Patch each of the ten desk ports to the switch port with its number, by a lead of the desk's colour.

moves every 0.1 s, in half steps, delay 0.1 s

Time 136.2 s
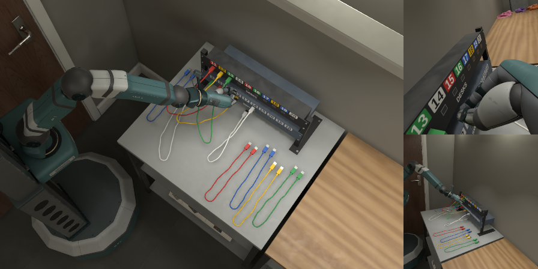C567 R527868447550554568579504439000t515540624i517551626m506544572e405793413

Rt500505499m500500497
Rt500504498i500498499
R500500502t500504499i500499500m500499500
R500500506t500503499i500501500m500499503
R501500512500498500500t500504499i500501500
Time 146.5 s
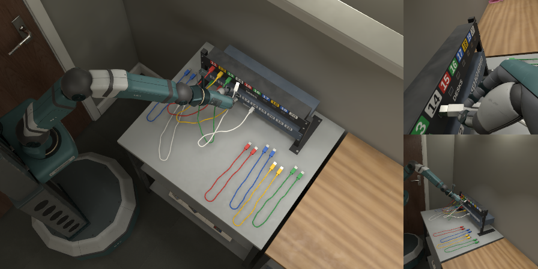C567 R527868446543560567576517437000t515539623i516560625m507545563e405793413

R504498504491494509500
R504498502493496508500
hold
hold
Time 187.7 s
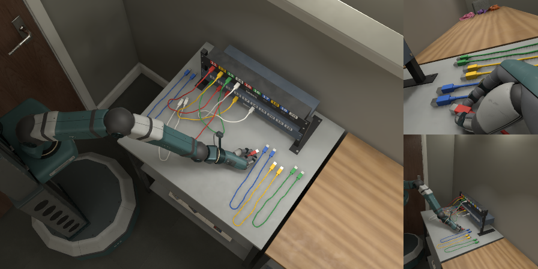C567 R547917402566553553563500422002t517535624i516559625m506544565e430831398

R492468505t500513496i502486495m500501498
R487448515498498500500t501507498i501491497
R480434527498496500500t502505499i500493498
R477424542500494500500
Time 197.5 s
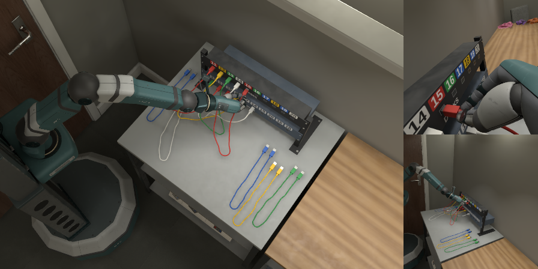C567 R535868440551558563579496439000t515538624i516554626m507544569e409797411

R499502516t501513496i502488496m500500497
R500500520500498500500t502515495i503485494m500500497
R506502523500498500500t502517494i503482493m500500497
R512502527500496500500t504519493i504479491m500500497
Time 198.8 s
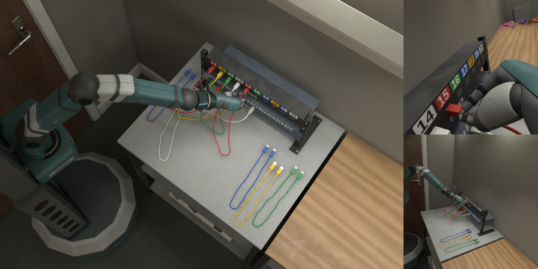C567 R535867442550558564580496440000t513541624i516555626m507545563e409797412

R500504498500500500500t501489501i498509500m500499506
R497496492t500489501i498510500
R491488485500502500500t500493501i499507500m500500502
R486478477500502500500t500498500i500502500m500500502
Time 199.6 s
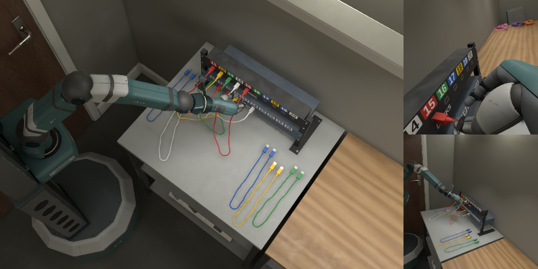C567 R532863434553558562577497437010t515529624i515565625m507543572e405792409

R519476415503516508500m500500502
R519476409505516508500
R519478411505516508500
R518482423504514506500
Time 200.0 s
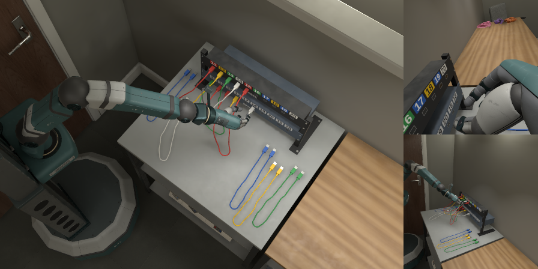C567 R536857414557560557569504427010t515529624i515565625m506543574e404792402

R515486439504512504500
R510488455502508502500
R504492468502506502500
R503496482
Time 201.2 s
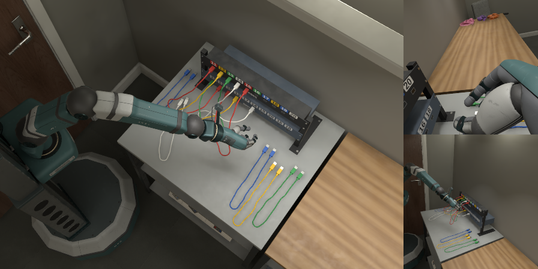C567 R543867402560559553563506422010t515529624i515565625m506543574e412799399

R528600502501500492500
R528600502498500494500
R528600502498500494500
R528600502501500492500
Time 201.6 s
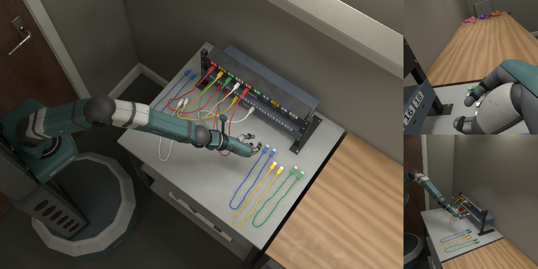C567 R549888402563557554563503423010t515529624i515565625m506543574e422813398

R524598502501500492500
R516582501
R508564501498500496500
R502544500
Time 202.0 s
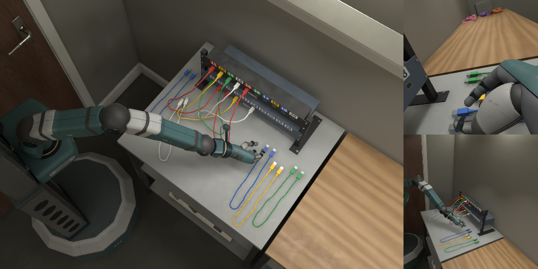C567 R553904403565554554564501423010t515529624i515565625m506543574e428825398

R500532502500500496500
R500518502
R500506500500500500500
hold
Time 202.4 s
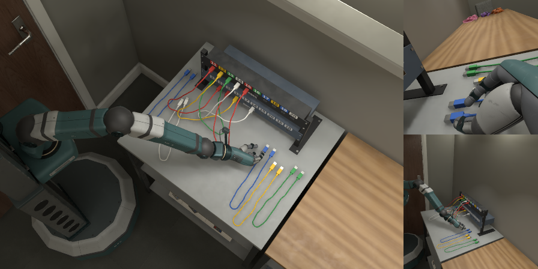C567 R553910403566553554564500423010t515529624i515565625m506543574e430831398

hold
R510506501
R520512504
R526518506
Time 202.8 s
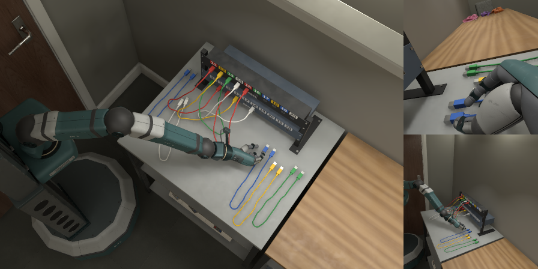C567 R555911403565553554564500423010t515529624i515565625m506543574e430831398

R526524506
R520524506
R510522503500500500500
R504516500
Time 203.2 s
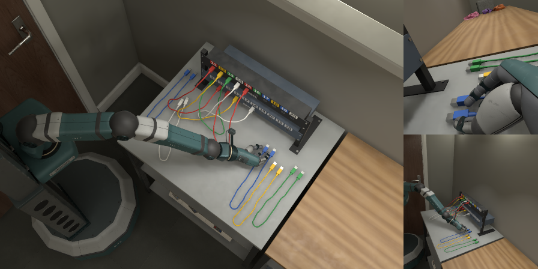C567 R559916404565553554564500423010t515529624i515565625m506543574e433841399

R500514500
hold
hold
R500504500500500500500t499505500i500495500
hold
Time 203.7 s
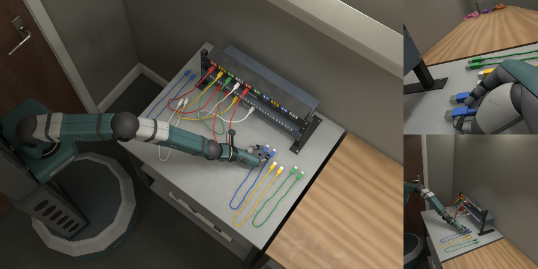C567 R559917404565553554564500423010t516529624i515565625m506543574e433842399

Rt499505500i500495500
Rt499505500i501494500
Rt499501499i500498499
Rt499507497i501492497m500500499
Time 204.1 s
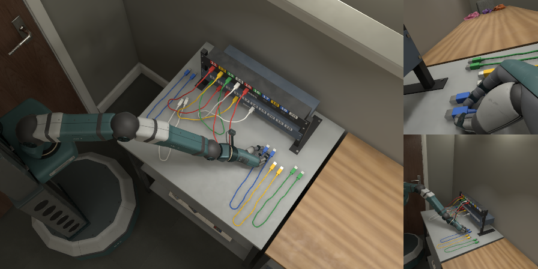C567 R559917404565553554564500423003t516533625i516560626m506543574e433842399

Rt500514495i502486495m500500497
R498504500t501519493i503483493
Rm500500497
Rt500518494m500500497
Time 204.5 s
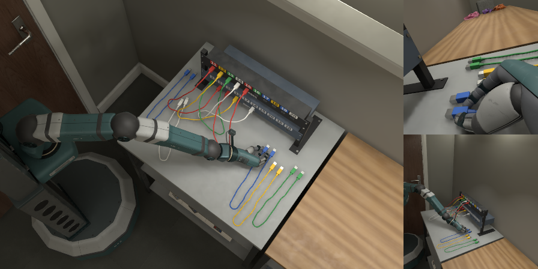C567 R559917404565553554564500423001t517534624i516558625m506543572e433842399

Rm500500497
Rt500517494m500500497
hold
R498500500m500500497
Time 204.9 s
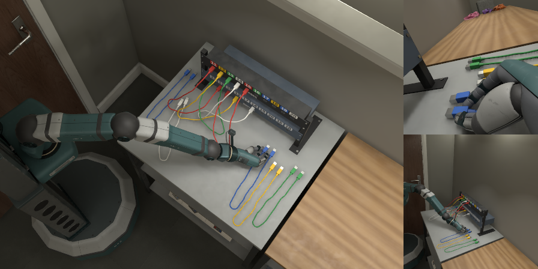C567 R559917404565553554564500423001t517535624i516558625m506544568e433842399

R496488502
R494470506m500500497
R487448511502500500500t500512496i502489496m500500497
R481436519504500502500t500507498i501494498
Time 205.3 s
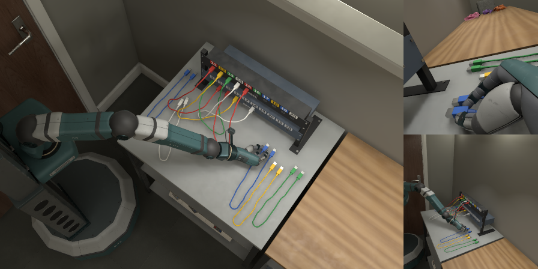C567 R558913405565553555564500423001t516535624i516558625m506544565e432839399

R474424528504498502500m500501498
R465416537504498502500i501493498
R454424549506496502500t500508498i501491498
R445440560506494502500t500510497i501490497
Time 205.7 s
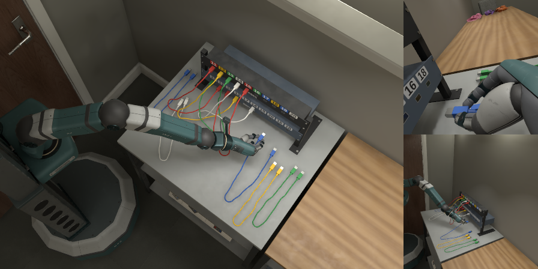C567 R550896413563551558566504425003t516534624i516559625m506545563e425819402

R438464571506492502500t500512496i502488496
R434480577506490502500t500514495i502486495
R434492581506490504500t501516494i503485494
R440502578506490504500t501518494i503482493
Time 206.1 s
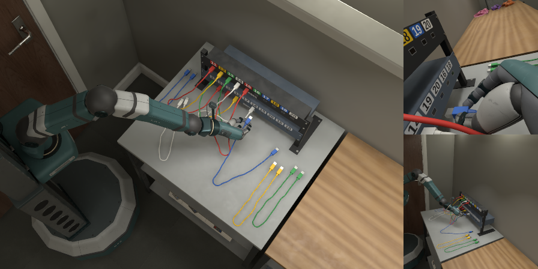C567 R539890426560550563569508428002t516535624i516559625m506545562e420809406

R461520561504492502500
R487532543504494502500t501515495i503485494
R508528531t500509497i502490497
R514514523t500508498i501492498
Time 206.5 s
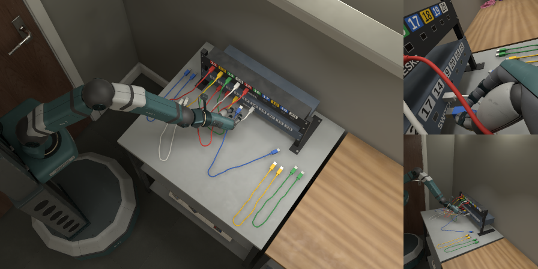C567 R532894437555549567572511432002t516535624i516558625m506545562e417807411

R511504513500498500500t500508498
hold
hold
R500498500
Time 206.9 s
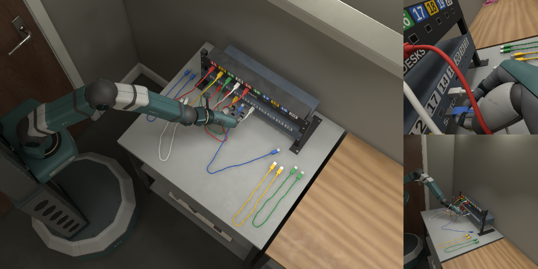C567 R534896439555549568573511433003t516534624i516559626m506545562e419809412

hold
hold
hold
hold
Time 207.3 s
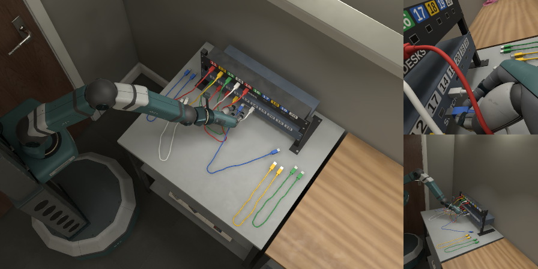C567 R534895440555549568573511433003t516534624i516559626m506545562e419809412

hold
hold
hold
R502500500498498500500
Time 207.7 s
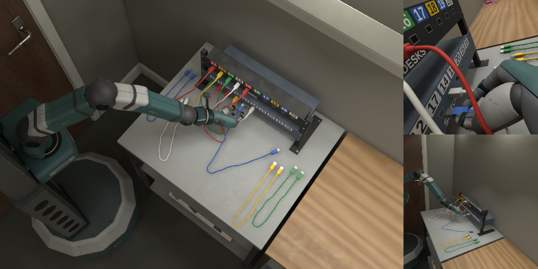C567 R534895440555549568573511433003t516534624i516559626m506545562e419809412

R504498502496498500500
R506498504494496502500
R506498504494496502500
hold
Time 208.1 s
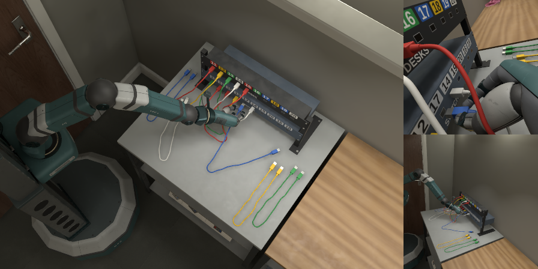C567 R535895440553552567575509434003t516534624i516559626m506545562e419810413

R504500502498498500500
R504500504498498500500
R506500504
hold
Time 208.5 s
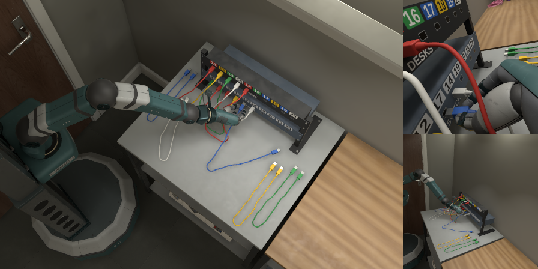C567 R536895441552553567575508435003t516534624i516559626m506545562e420810413

R502500502
R502500502
R504500502
R504500504
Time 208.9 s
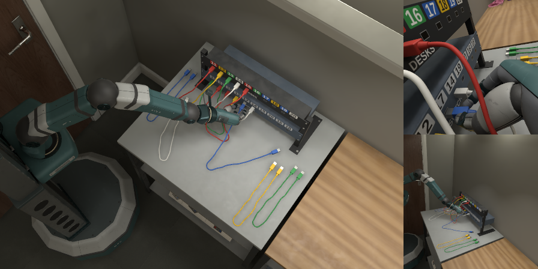C567 R536895442552553567575508435003t516534624i516559626m506545562e420811413

R504500504
R504500504t501511497i502489496
Rt501513496i502487495
Rt502514496i503486495
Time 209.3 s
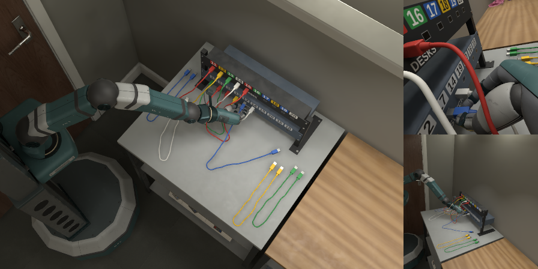C567 R537895442552553567576508435002t515534624i516558625m506545562e420811413

Rt502516494i503484494
Rt503518494i503482494
Ri502481493
Rt503518494
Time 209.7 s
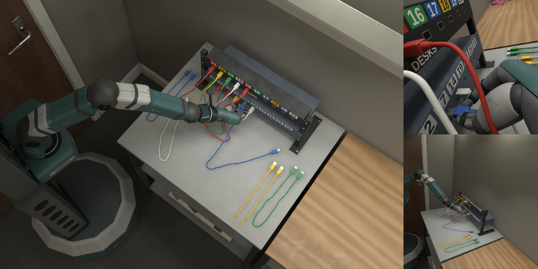C567 R537895442552553567576508435001t514535624i516558626m506545562e420811413

hold
hold
R502498506
R501494510500498500500
R501496512
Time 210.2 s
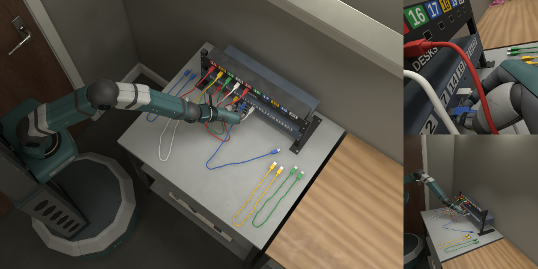C567 R537895443552553567576508435001t514535624i516558626m506545562e420811414

R501498512
R501500512500498500500
R501500512
R503500512
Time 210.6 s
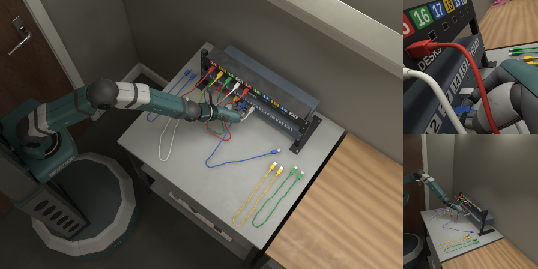C567 R537894444551553568576508436001t514536624i516558626m506545562e420811414

hold
hold
hold
R500500506
R500500502
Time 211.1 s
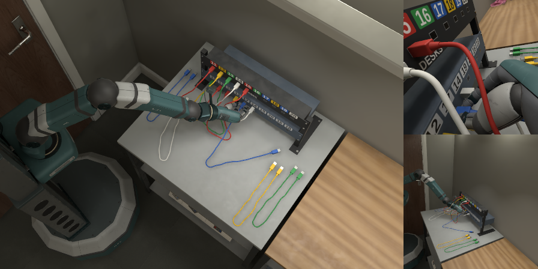C567 R537894444551553568576508436001t514536624i516559626m506545562e420811414

R500500502500500500500
hold
R500500504
hold
Rt503518493
R500500506t502513496i502486495m500500502
Rt501503499i501496498m500499507
R494504496t501496500i500503499m500499510
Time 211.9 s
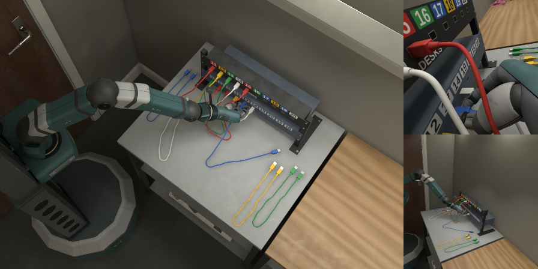C567 R537894444551553568576508436001t514535624i516559626m506545564e420811414

R489506485500502500500t501495500i500504499
R487506481t501496500m500500505
R489502483500502500500t500497500i499502500
R493500491t500498500
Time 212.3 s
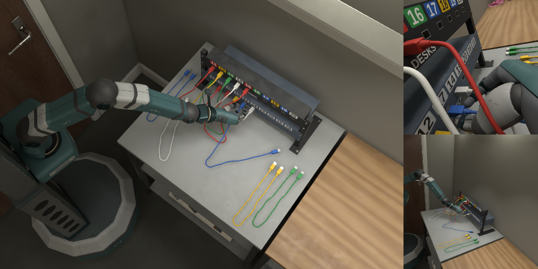C567 R535895442552553567575508435007t515531624i516563625m507544573e419810413

Ri500500501
hold
Ri500499500
Rt500504500i501494500
hold
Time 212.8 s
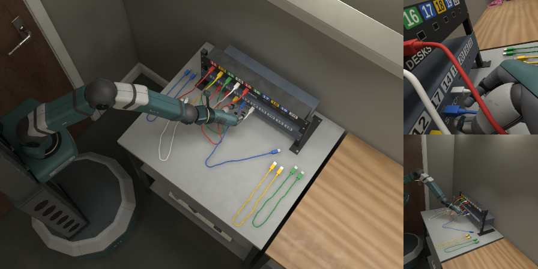C567 R534895440552553567575508435009t515530624i515563626m507543574e419809413

Rt500504500i501494500
Rt500504500i500494500
Rt500504500i500494500
Rt500504500
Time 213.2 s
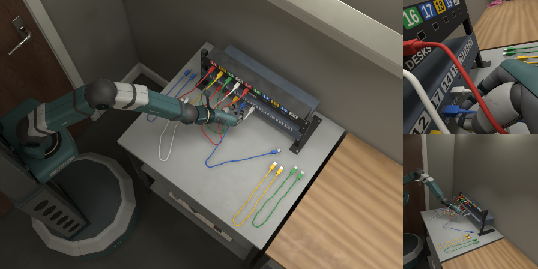C567 R534895440552553567575508435001t515534624i516557626m507543574e419809413

Rt499504500i500499499
Rt500505498i501491497
Rt501514495i503482493m500500498
Rt503523491i505475489m500500497
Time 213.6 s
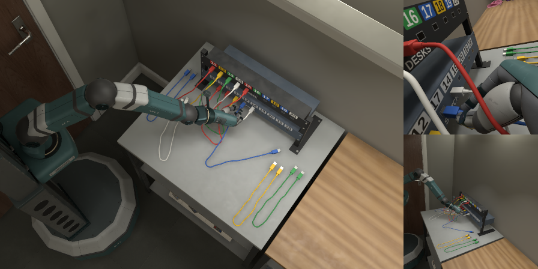C567 R534895440552553567575508434000t515536625i516553626m507543574e419809413

Rt503527490i505475488m500500497
Rt503526490i505478489m500500497
R502504506t502518493i503485492m500500497
R503504510500498500500t502513496i502489495m500500497
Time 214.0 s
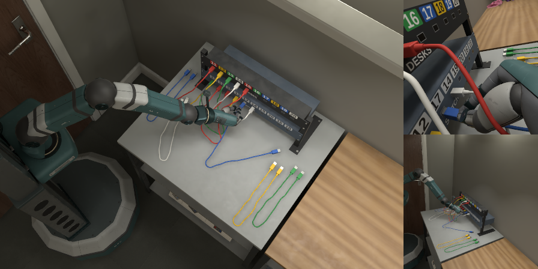C567 R534895440553553567575508435000t515539624i518546624m507544570e419809413

R503504516t501508498i501494498m500500497
R504504520t502507498i501495498m500500499
R510506523500496502500t502509498m500500501
R516510525t502510497i501494497
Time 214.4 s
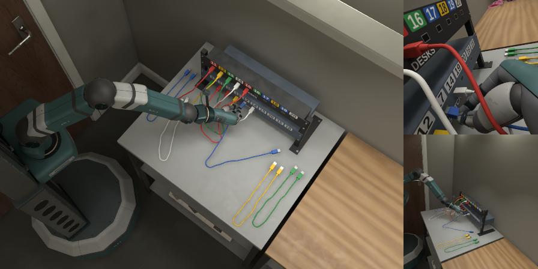C567 R534894442552552567576508435000t514537625i518546624m507544567e419809413

R515512519t503512497i501493497
Rt503513496i501492497
Rt503514496i501491497
Rt503514495i501490496m500500499
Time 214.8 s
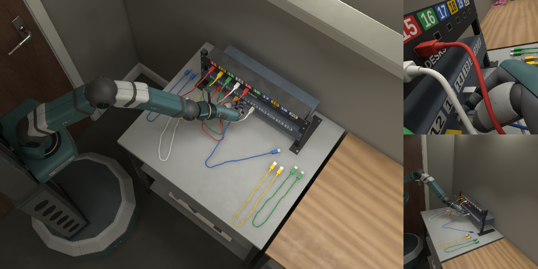C567 R536893445551552568577508436000t513537625i519546624m507544568e419810414

Rt503516495i501489495
R502512500t503517494i500488494
hold
R498510500t504511496i500494497m500500501
